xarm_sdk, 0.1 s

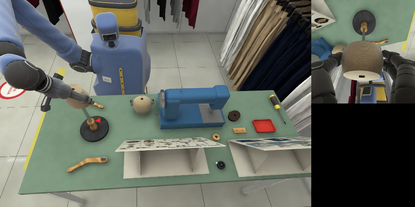R 553 -21 305, -41 10 -91, -24 -97 0, 105, tips 0 -67 177, 15 61 178, -15 59 178. Base. Camera 969 331 904, -57 -2 -82, -8 100 3
arm.set_servo_cartesian([553.5, -21.3, 304.8, -179.9, 24.9, -14.1])
arm.set_gripper_position(584)
arm.move_thumb(0.0, -67.1, 176.6)
arm.move_index(15.2, 60.6, 177.8)
arm.move_middle(-15.2, 59.5, 178.1)
base.move(0.0, 0.0, 0.0)

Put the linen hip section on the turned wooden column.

arm.set_servo_cartesian([550.9, -20.7, 276.5, -179.8, 24.9, -13.6])
arm.set_gripper_position(501)
arm.move_thumb(0.0, -35.3, 174.4)
arm.move_index(15.2, 36.6, 176.8)
arm.move_middle(-15.2, 38.5, 177.1)
